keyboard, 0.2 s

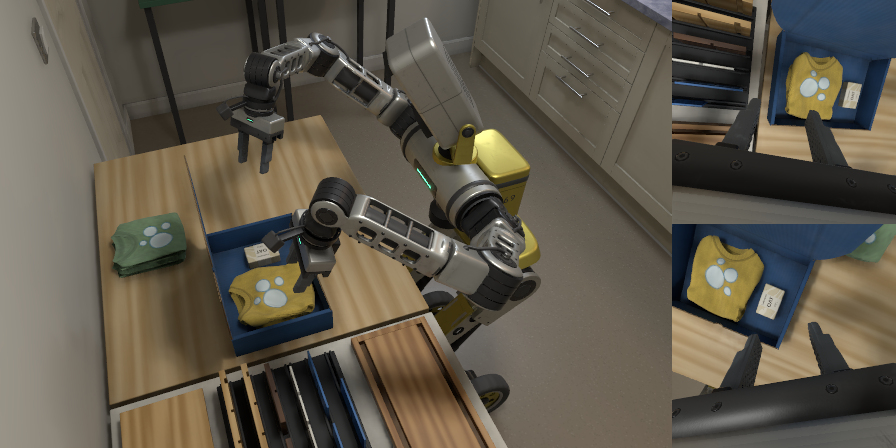R -200 802 978, -18 96 -23, -80 -1 59, 53. L -89 799 660, -34 93 11, -25 -20 95, 51. Base. Camera 1052, -2 71 70, 100 2 0

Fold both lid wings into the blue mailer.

R> a5 r7 w3 q5 j1 L> a3 r5 s3 k2 e8 j1 z3
